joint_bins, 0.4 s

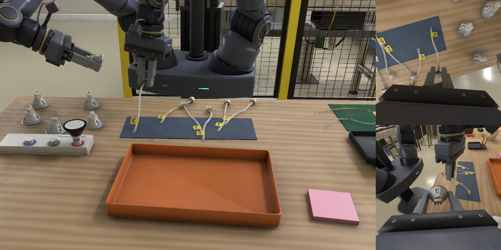R joints 18 42 8 70 24 99 56, 483 -186 133, -37 78 -50, 91 42 0, 48. L joints -31 43 5 83 -19 61 33, 479 -53 91, 7 -10 -99, -20 -98 9, 16. Torso joints 408. Camera 1336 219 450, -86 -16 -48, -18 98 0

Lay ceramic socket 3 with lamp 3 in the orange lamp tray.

120 118 130 154 133 108 131 89 146 105 147 136 129 123 69 0 128
